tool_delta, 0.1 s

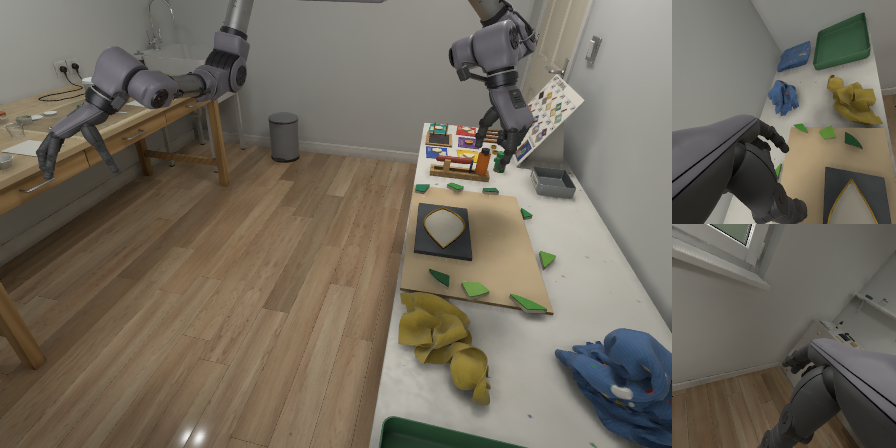R -524 360 746, -5 99 -13, -91 -9 -41, 96, tips 15 -12 123, 26 105 124, 5 106 125, -16 106 122, -40 102 103. L 352 333 810, -7 98 21, -47 -22 85, 43, tips 15 -7 124, 24 -86 126, 5 -43 74, -11 -40 66, -27 -38 59. Base. Camera 620, 1 55 84, 100 -2 0

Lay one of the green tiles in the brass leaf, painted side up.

R500500500 L502483497496490533501t500501500i501500500m500501500r500500499l500500500
